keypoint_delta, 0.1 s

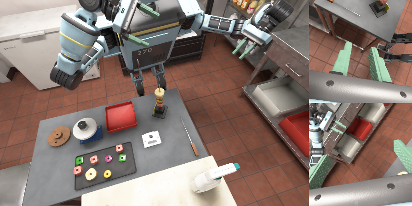R -28 285 529, 88 45 -13, -33 41 -85, 110. L 375 465 600, -58 76 -30, -49 -4 87, 30. Base. Camera 824, -4 81 58, 100 5 0

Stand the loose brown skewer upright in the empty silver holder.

R500500501 L479513465518516524506513519 B500500500
